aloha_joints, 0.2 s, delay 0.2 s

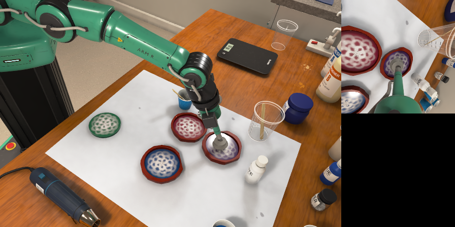R joints -63 86 -4 27 1 47 79, 394 660 11, 18 37 -91, 25 88 41, 0. Torso joints 632. Camera 770 395 615, -64 17 -75, 19 98 6
[-1.096, 1.494, -0.071, 0.470, 0.015, 0.822, 1.380, 0.00, 0.632]

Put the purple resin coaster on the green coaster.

[-1.090, 1.058, 0.146, 0.883, 0.016, 0.601, 1.372, 0.00, 0.632]
